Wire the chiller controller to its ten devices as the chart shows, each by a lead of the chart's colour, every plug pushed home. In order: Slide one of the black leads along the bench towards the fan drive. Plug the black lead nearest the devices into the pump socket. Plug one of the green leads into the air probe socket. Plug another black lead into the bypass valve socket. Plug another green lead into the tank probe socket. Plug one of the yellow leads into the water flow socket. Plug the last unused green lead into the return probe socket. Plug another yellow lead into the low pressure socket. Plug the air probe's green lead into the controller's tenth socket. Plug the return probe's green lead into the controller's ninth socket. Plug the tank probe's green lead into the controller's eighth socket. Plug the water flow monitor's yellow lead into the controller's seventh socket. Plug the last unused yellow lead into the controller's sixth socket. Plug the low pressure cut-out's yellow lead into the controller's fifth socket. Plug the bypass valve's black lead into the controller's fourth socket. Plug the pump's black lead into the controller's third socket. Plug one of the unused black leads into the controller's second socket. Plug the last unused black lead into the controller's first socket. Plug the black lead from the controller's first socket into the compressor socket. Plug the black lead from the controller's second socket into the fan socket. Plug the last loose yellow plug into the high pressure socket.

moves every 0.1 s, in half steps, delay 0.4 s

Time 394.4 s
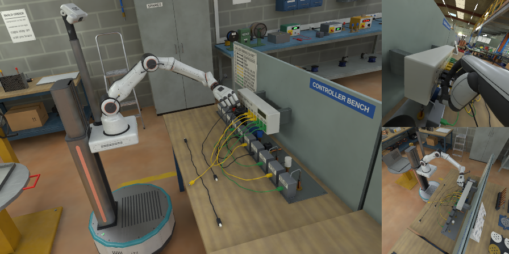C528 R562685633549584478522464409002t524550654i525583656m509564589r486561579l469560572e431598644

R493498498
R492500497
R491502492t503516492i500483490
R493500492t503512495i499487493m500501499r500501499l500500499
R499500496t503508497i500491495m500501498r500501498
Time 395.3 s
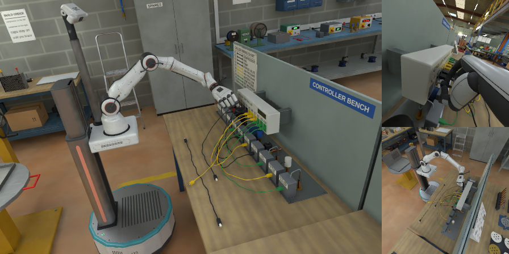C528 R561685632549584479522464409002t526550654i526583656m509565588r486562578l468560571e430597643

Rt501508497
hold
Rt501510496i502491496
Rt501508497i501493497
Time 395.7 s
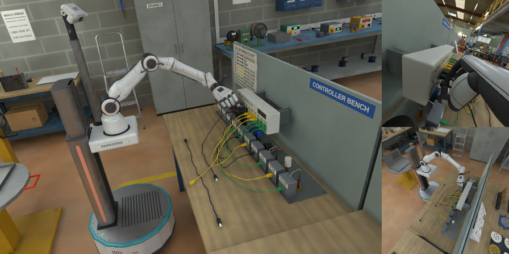C528 R562685633549584479522464409002t526550654i526583656m509564588r486562579l469560572e431598643

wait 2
R502498499501504502500
R504498502501508502500
R508498503500510500500t501509496i501492496
R511498504500512500500t502512495i502490495
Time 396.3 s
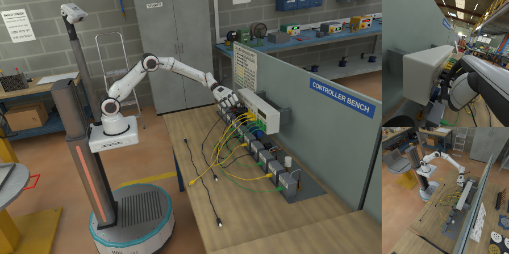C528 R562685633549584479522464409002t526550654i526583656m509564589r486562579l469560572e431598643

R512498505500510500500t502513494i502488494
R512500505500506500500t503515493i503486493
R514498504t504517492i503484491
R515496502t505519491i504482490
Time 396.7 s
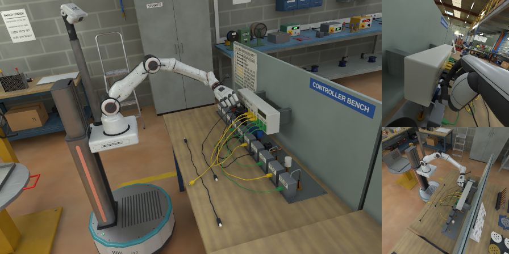C528 R563685633547585475516464408002t525550654i526583656m509564589r486562579l469560572e434603645

hold
hold
hold
hold
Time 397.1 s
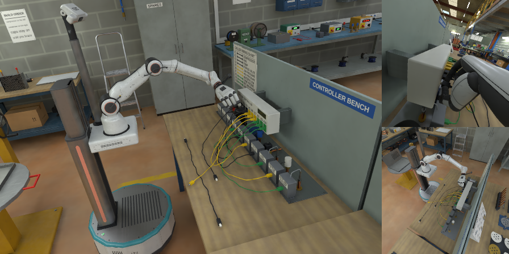C528 R565685634546585474513464408002t523551654i526583656m509564589r486562579l469560572e436606646

hold
R500498500
R496498498t504514494i500485492
Rt501505498i499495498
Rt499500500i500501500
Rt500499500
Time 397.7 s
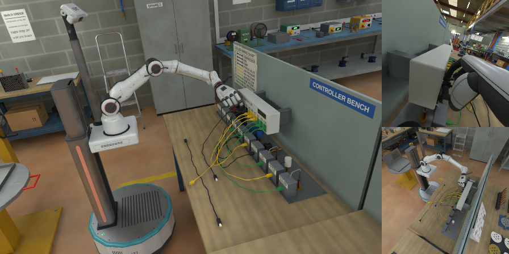C528 R565685634546585474513464407001t524551654i529583656m509564589r486562579l469560572e436606646

Rt500498500i501502500
R497498497t500498500i501502500
Rt500498500
hold
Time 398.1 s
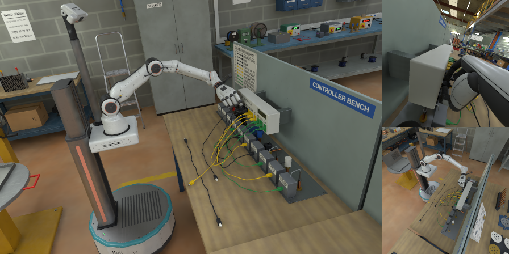C528 R565685634546585474513464408004t524549654i529585657m509564589r486562579l469560572e436606646

hold
R496498498500498497500
R493498498502496493500
R490496495502494487500
R488496492503492482500i498500500m500499504r500499502l500499502
R483498493504488478500t500499500m500499508r500500505
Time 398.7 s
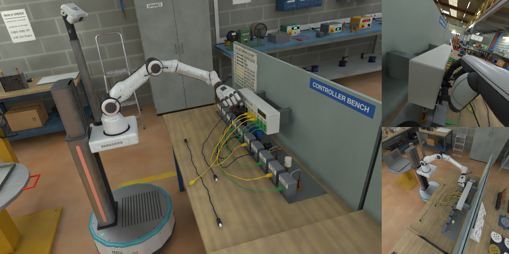C528 R565685633547584474514464408007t524547654i529587657m509564589r486562579l469560572e435605646

R481498493505484475500m500499507l500499502
R479498492505484472500m500499504r500499503l501499502
R479500492506484471500r500499502
R483500493506486476500r500499501l501500502
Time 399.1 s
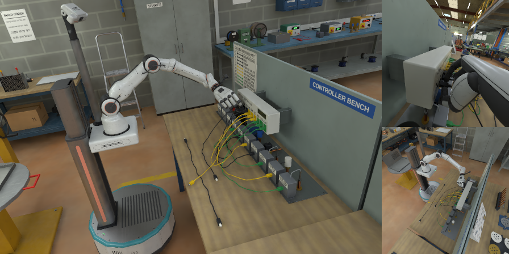C528 R563685633559578479515464408007t524547654i528587657m509563593r486561581l468559573e431598644

R485500495505488482500i499501500m500499504r500499503l500499502
R489498496504492486500i498501500m500499506l502497505
R492498497502496490500t501499500m500500507r500496506l501497505
Rr500497505l501498504
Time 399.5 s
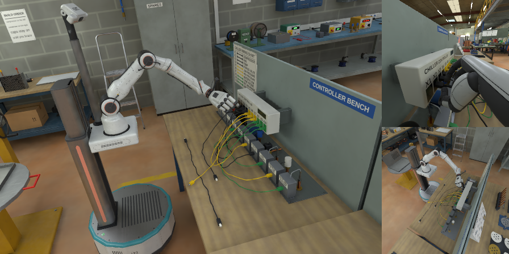C528 R561684632575565490519464409007t524546654i527587657m509562597r486561585l469558576e427592641

Ri499500500r500498505l500500503
Rm499500501l501500502
Rt500505500i500495500m499500501l500501503
hold
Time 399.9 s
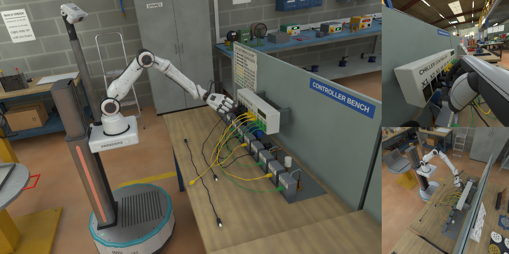C528 R559684632580560494520464409007t524546654i526588657m509562604r486557591l470555581e426591640

Ri501495500m500500501
Rt500503501i501495500
Ri501495500
Rt500503500i500495500
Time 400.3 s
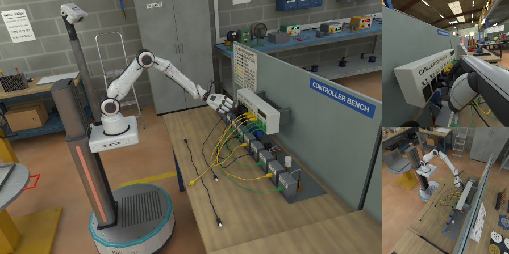C528 R559684632580560494520464409003t525549654i525585657m509561605r486557593l469555584e426591640

Rt500504500i500495500
Rt500504500i500495500
R499498498t500504499i501494499
Rt500505499i501494498
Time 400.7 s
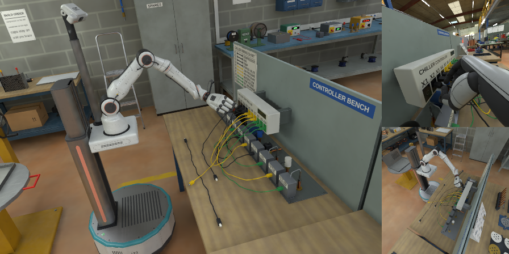C528 R559684632580560494520464409000t525552655i526579657m509561605r486557593l469556585e426591640

Rt500505499i500498499
Rt500505497i500495497m500500499r500501499l501500499
R502498499i501494497m500500497r500501498l501500498
R506498500r500501497l501500497
R508498503m500500497
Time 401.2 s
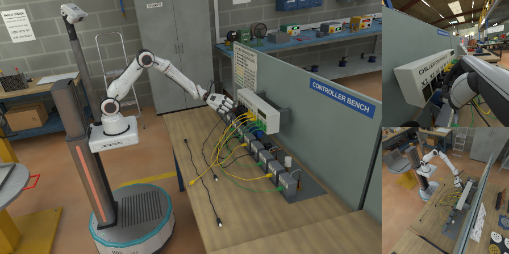C528 R559684632580560494520464409000t524555656i526576658m509561605r486557593l470556585e426591640

R511498506r500500498l500500498
R512498505m500500498
R517498507t502506498i501494497r500500498
R521498506
R522498507t502507498i501493497m500500498l500501498
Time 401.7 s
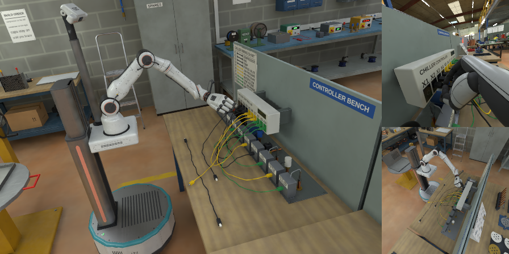C528 R560684632580560494520464409000t523554654i527575657m509562602r486558590l470556582e427591640

R524498506t502508498i501492498r499501498
hold
Rt502509497i501491497m500500498l501500499
hold
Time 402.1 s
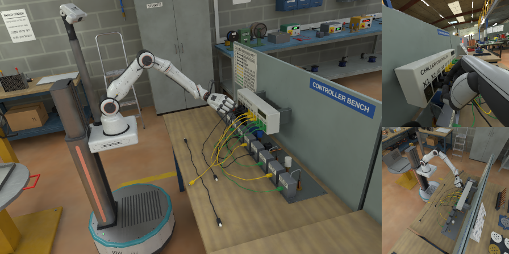C528 R561684632580560494519464409000t523554654i526576656m509562600r486557589l470556580e427592640

Rt503510497i502490496r500501499l501500499
R517498504
R503498500t503512496i502488495m500501499r500501498l500500499
R496498498t503510496i502490496r500500499
Rt502503498i501498498m500500503r500499503l500499502
Rt501496499i499507499r500498507l500500504
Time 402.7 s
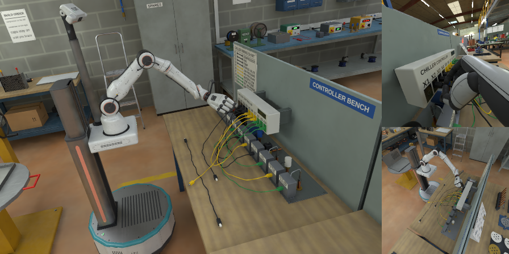C528 R560684632580559494520464409000t523554654i527576656m509562597r486559586l470557578e427592640

Rt501493501i498510500r500499507l500501504
Rt501492501i498510501m500500503r500499504l501500502
R497498497t500495501i499505501m499500503r500500502l501500502
Rt500499500i500501500m499500503
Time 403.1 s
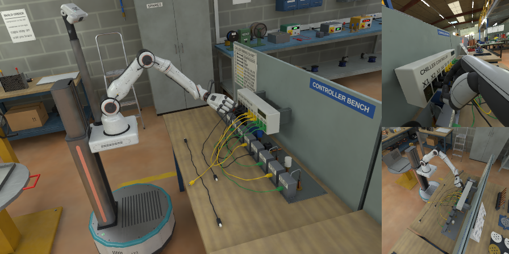C528 R560684632580559494520464409000t523554654i527577656m509562599r486557589l469556580e427591640

Rm500500503l500499502
R494494500m500500503
R490486501
R483476505500498500500
